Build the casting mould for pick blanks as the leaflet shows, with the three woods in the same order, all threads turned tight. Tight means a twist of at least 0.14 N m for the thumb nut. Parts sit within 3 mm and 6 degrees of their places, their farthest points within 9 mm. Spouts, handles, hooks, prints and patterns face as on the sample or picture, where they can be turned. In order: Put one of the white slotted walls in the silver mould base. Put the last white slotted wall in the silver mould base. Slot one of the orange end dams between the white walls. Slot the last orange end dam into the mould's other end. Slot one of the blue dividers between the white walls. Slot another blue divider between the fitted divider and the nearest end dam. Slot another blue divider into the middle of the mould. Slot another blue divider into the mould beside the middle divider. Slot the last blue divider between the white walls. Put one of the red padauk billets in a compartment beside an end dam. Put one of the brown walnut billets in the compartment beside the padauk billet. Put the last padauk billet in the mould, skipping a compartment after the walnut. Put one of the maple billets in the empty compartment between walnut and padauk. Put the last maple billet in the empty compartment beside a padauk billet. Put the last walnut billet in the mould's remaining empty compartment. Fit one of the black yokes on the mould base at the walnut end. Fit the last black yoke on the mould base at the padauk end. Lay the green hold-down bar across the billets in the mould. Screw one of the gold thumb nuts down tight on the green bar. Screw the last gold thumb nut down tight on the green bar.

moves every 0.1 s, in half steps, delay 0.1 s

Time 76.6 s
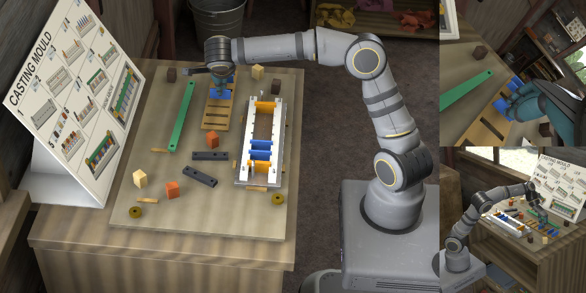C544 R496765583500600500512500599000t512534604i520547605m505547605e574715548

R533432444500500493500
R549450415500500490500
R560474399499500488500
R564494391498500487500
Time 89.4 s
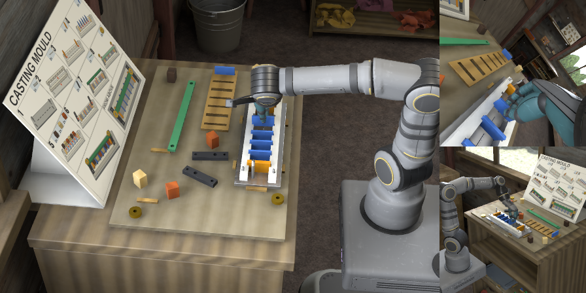C544 R522759550505600502507498600000t512533604i520547605m505546605e597705510

hold
R500510500498500504500
R503520500498502507500
R502526499
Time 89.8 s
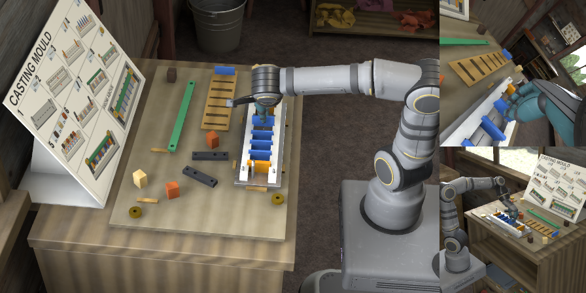C544 R522760550504600502507498600000t512533604i520546605m505546605e598705510

R500524500500500503500
R498516501
R498508501
hold
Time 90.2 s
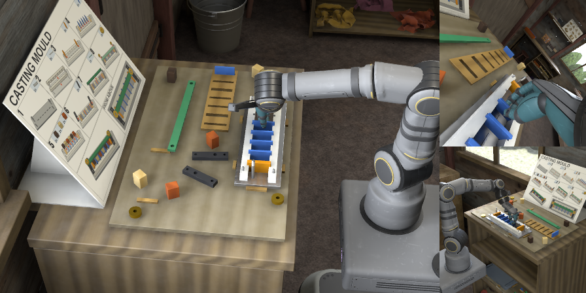C544 R522764550501600501507499600000t512533604i520546605m505546605e598705509

hold
Rt501508497i499496498m500496498
R500500500t500499500i500499500m500499500
Ri500501500m500501500
R498496501t500499500i500502500m500502500
R497476502t500498500i500502500m500502500
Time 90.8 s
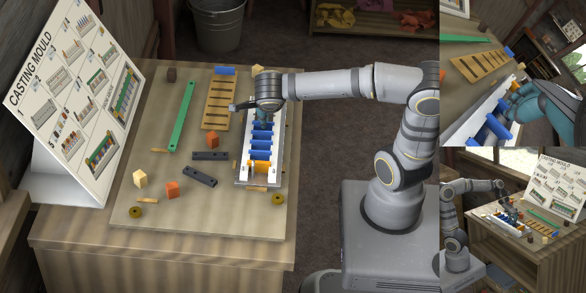C544 R522764550501600501507499600003t512531604i520547605m505547605e598705509

R495452511t500497500i500503500m500503500
R482444543t500495500i500504500m500504500
R469452580i500503500
R457472611t501498500
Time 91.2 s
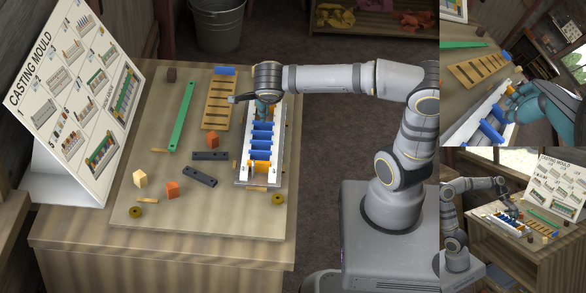C544 R521757552501600501507499600009t512528604i520551605m505550605e598705510

R452488624498500501500
R450498628
R448502629
R447502628501498502500
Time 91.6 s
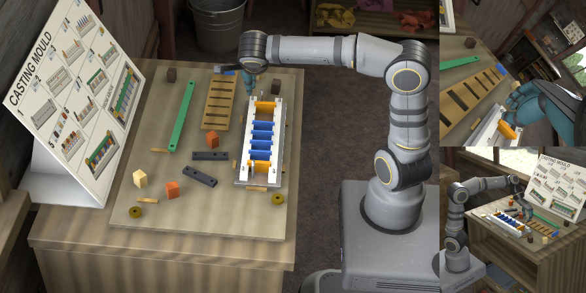C544 R513753573501600500507500600013t513526604i520552605m505552605e589705527

R447502628e447542603
R449506627501498502500
R453516619
R465532588
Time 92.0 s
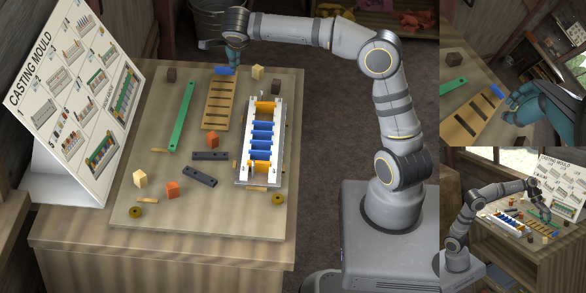C544 R504754596501600499507500600013t513526604i520552605m505552605e579712546

R478544551
R490534520
hold
hold
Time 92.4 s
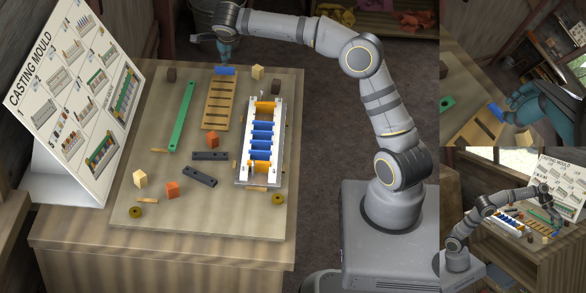C544 R499760608501600500507500600013t513526604i520552605m505552605e573718554

hold
hold
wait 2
R499512498500504500500
R499522498500506500500
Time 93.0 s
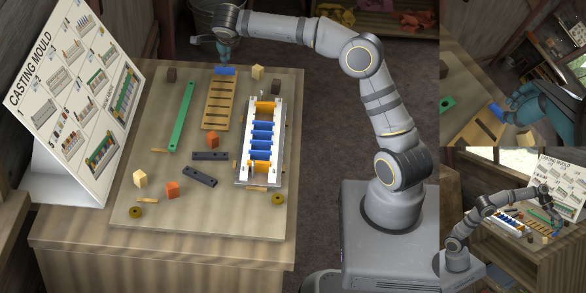C544 R499760608500600500506500600013t513526604i520552605m505552605e573718554

R499530498500508500500
R499528498500508500500
R500520500
R500510500
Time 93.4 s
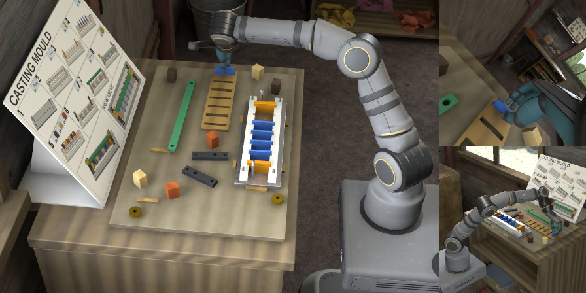C544 R499765607500600500511500599013t513526604i520552605m505552605e573719554

hold
hold
R500500500t500503500i500498500m500497500
Rt500505500i500496500m500495500
Rt500505500i500496500m500495500
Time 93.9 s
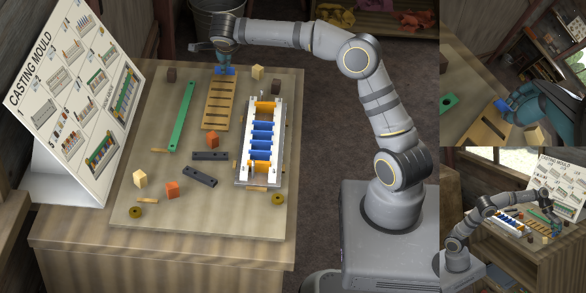C544 R499766607500600500512500599011t513528604i520551605m505551605e572719554

Rt500505500i500495500m500495500
Rt500505500i500495500m500495500
Rt500499500i500495500m500499500
Rt500504498i499499499m500498498
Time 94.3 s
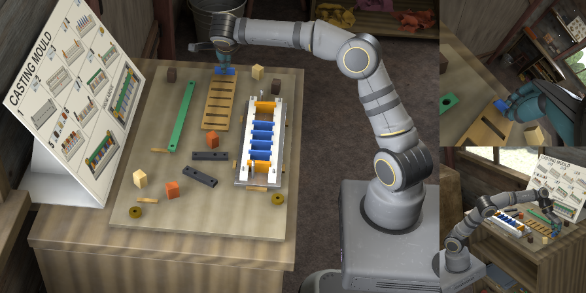C544 R499766607500600500512500599003t513531605i520547606m505546606e572719554

Rt501511496i499497498m500495497
R500498500t502518493i498495497m500493496
R500492500t502517493i498493497m500492496
R499470498t502516494m499492496
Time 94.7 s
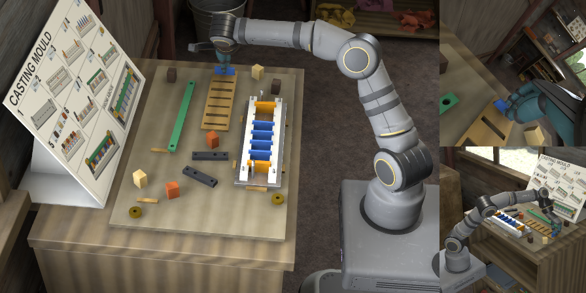C544 R499766607500600500512500599001t513533604i520546605m506546605e572719554

R501446494
R509420479499500498500
R521406457499500496500e513480478
R535420425500500493500
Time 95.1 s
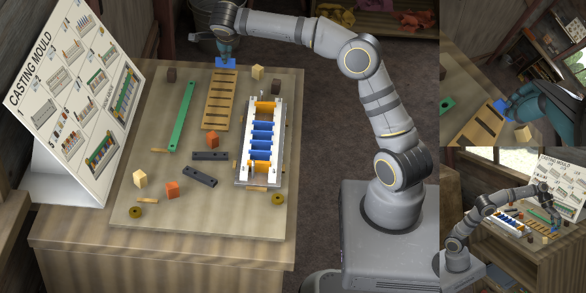C544 R500756605501600500512500599001t513533604i519546605m505546605e572718553

R545446403499500491500
R553474387499500488500
R556490380499500488500
R557498379498500487500
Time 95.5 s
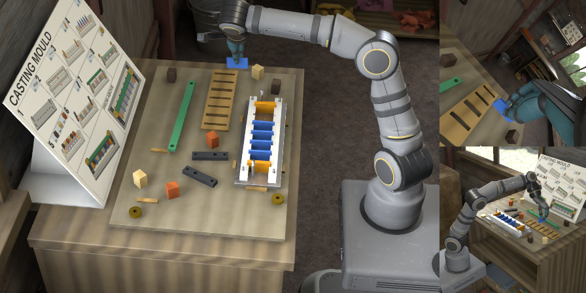C544 R508747588506600500511499599001t513533604i519547605m505546605e579711544

R557504379496500488500
R555516383496500488500
R551530393497500490500
R535544425
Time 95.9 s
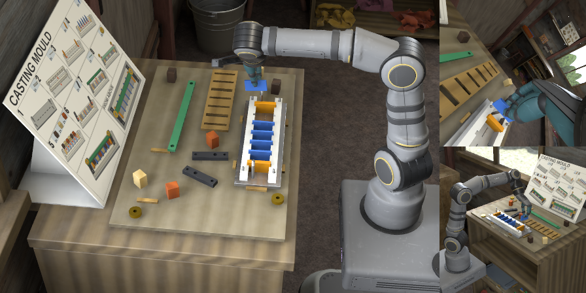C544 R518748566513599499511500599001t513533604i519547605m505546605e588705528

R520550460
R508538487
R502520496499500498500t501515494
hold
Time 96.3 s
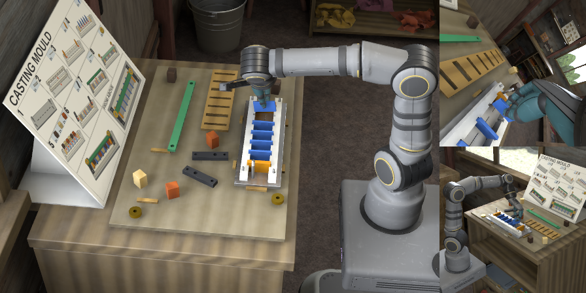C544 R522756559515599499511500599001t513533604i519547605m505546605e592704520

R498500501
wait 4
R497498502
hold
hold
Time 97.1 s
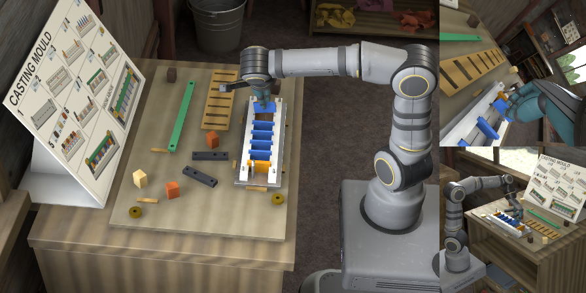C544 R522756559515599498511500599000t513533604i519546605m505546605e592704521

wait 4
R500502500500498500500
R500504500502494499500
R500506500502492499500
R500506500502492499500
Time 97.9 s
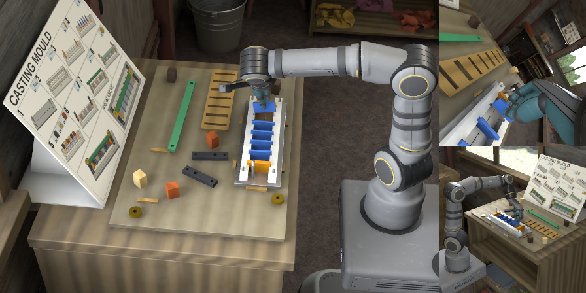C544 R522756559515599499509500600000t513533604i519546605m505546605e592704520

R500506500
R498508501t500515494
R498508501
R498508501
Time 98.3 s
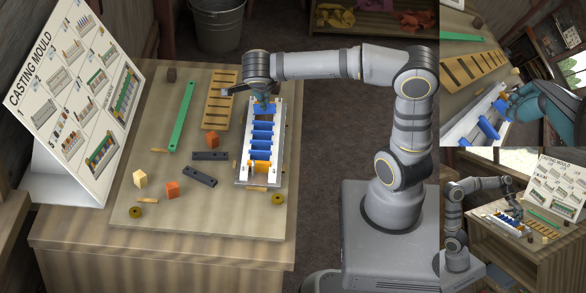C544 R522757559516599500506499600000t513533604i519546605m505546605e593704519

R496506501
R496506501500500503500
R498504501500500510500
R503504500502500516500
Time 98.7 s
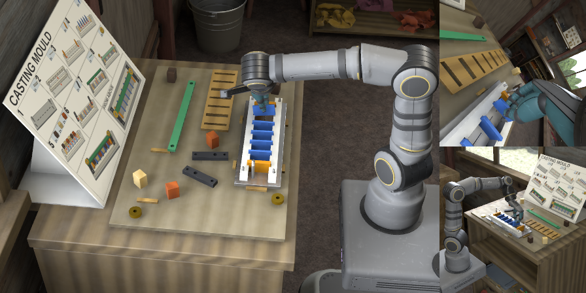C544 R522758559516599500506499600000t512533604i519546605m505546605e593704520

R506504501501500519500e523504451
R506506501502500516500
hold
R500502500501500504500
